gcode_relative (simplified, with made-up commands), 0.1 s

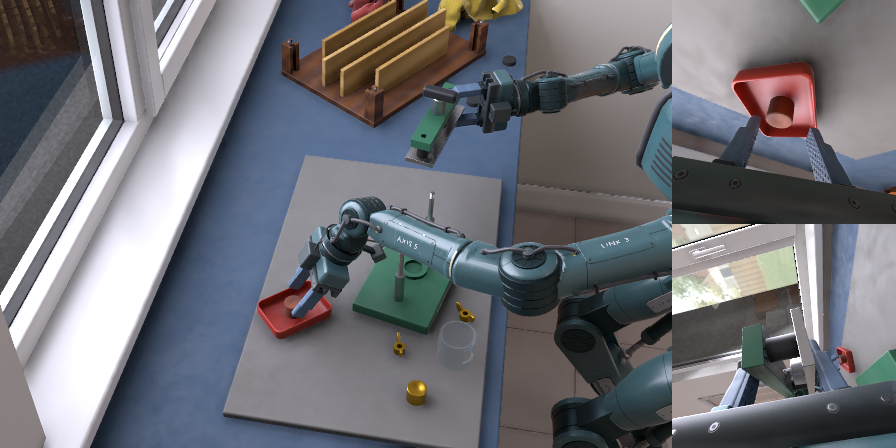R 500 -137 215, 91 41 0, 0 0 -100, 52. L 697 246 66, 49 15 -86, -31 95 -2, 54. Base. Camera 429 1337 1305, 13 -71 -69, -98 -19 1

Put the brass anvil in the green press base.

T1 G91 G1 X0.0 Y0.0 Z0.0 A0.0 B0.0 C0.0 S11.9
T2 G91 G1 X-14.9 Y8.0 Z0.4 A-1.3 B1.7 C2.0 S54.3
